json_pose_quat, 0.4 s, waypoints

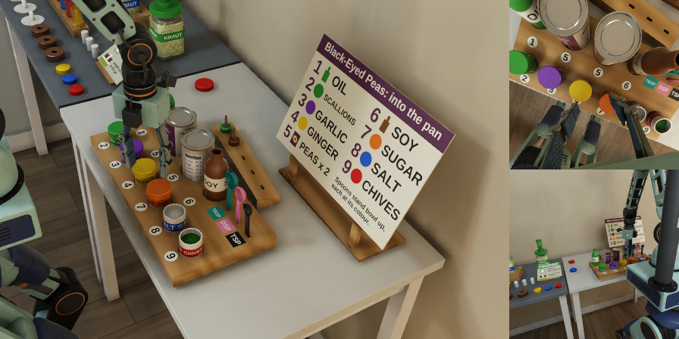R 349 -5 115, 1 0 -100, 64 -77 1, 68. Base. Camera 21 -940 951, 41 64 -65, 86 -50 5
{"arm": {"position": [0.349, -0.005, 0.115], "rotation": [0.002, 0.940, 0.341, 0.004], "gripper": 0.068}, "base": [0.000, 0.000, 0.000]}

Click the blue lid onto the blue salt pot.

{"arm": {"position": [0.349, 0.146, 0.118], "rotation": [0.001, 0.940, 0.342, 0.003]}}
